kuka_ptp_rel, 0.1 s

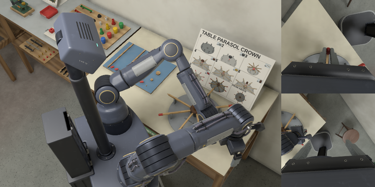R joints 1 8 6 100 -21 75 19, 404 -263 331, 0 0 -100, -15 -99 0, 110. L joints -10 70 36 90 -64 59 -26, 426 -78 64, 0 -1 -100, -97 26 0, 12. Torso joints 589. Base. Camera 3 -647 1364, 15 59 -80, 94 -34 -8

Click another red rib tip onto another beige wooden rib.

R: PTP_REL {A1 0.03, A2 -0.03, A3 -0.02, A4 0.01, A5 0.02, A6 -0.01, A7 -0.06}
L: PTP_REL {A1 -0.61, A2 0.14, A3 -0.16, A4 -0.13, A5 -0.04, A6 0.00, A7 0.80}
L: GRIP(25.6)
